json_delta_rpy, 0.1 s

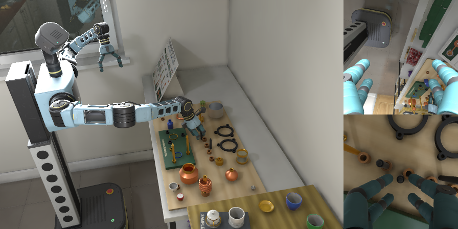R 676 -209 55, 33 9 -94, 27 -96 0, 23, tips 19 -19 131, 19 20 131, -19 20 131, -19 -20 131. L 307 300 258, 5 -34 -94, 99 16 0, 99, tips 19 58 131, 19 -57 131, -19 -57 131, -19 57 131. Base. Camera 329 -1493 1110, 14 81 -57, 97 -22 -8

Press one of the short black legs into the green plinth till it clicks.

{"right": {"grip": 0.18, "thumb": {"thumb_x": 0.3, "thumb_y": 3.1, "thumb_z": 0.0}, "index": {"index_x": 0.0, "index_y": -2.9, "index_z": 0.3}, "middle": {"middle_x": 0.0, "middle_y": -2.3, "middle_z": 0.1}, "ring": {"ring_x": 0.0, "ring_y": 1.6, "ring_z": 0.1}}}
